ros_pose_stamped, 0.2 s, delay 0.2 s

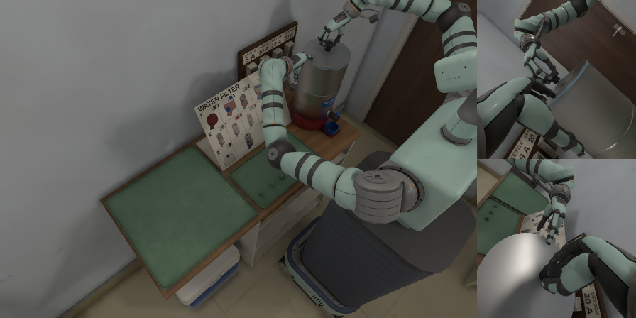R 522 -218 1191, -1 -1 -100, 49 87 -1, 24, tips 12 21 104, 19 57 105, 3 59 105. L 533 -101 1137, 3 -58 -81, -3 81 -58, 58, tips 12 11 103, 12 -84 105, 6 -36 62. Base. Camera 31 680 1870, 41 -37 -83, -67 -75 0
right_pose: {position: {x: 0.5220, y: -0.2176, z: 1.1913}, orientation: {x: -0.254, y: -0.967, z: 0.005, w: 0.002}}
right_gripper: {position: 0.0243}
right_thumb: {thumb_x: 0.0122, thumb_y: 0.0211, thumb_z: 0.1043}
right_index: {index_x: 0.0185, index_y: 0.0574, index_z: 0.1049}
right_middle: {middle_x: 0.0033, middle_y: 0.0587, middle_z: 0.1047}
left_pose: {position: {x: 0.5328, y: -0.1008, z: 1.1371}, orientation: {x: -0.018, y: 0.952, z: -0.304, w: 0.008}}
left_gripper: {position: 0.0582}
left_thumb: {thumb_x: 0.0123, thumb_y: 0.0106, thumb_z: 0.1032}
left_index: {index_x: 0.0124, index_y: -0.0843, index_z: 0.1049}
left_middle: {middle_x: 0.0055, middle_y: -0.0362, middle_z: 0.0618}
base: {forward: 0.0000, left: 0.0000, turn_left: 0.000}

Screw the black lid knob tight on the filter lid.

right_pose: {position: {x: 0.5239, y: -0.2168, z: 1.1905}, orientation: {x: -0.569, y: -0.822, z: 0.004, w: 0.002}}
right_gripper: {position: 0.0095}
right_thumb: {thumb_x: 0.0144, thumb_y: 0.0387, thumb_z: 0.0995}
right_index: {index_x: 0.0173, index_y: 0.0463, index_z: 0.1021}
right_middle: {middle_x: 0.0034, middle_y: 0.0521, middle_z: 0.1032}
left_pose: {position: {x: 0.5337, y: -0.1006, z: 1.1334}, orientation: {x: -0.018, y: 0.954, z: -0.299, w: 0.008}}
left_gripper: {position: 0.0436}
left_thumb: {thumb_x: 0.0120, thumb_y: 0.0110, thumb_z: 0.1031}
left_index: {index_x: 0.0140, index_y: -0.0741, index_z: 0.1069}
left_middle: {middle_x: 0.0056, middle_y: -0.0363, middle_z: 0.0614}
base: {forward: 0.0000, left: -0.0002, turn_left: 0.000}
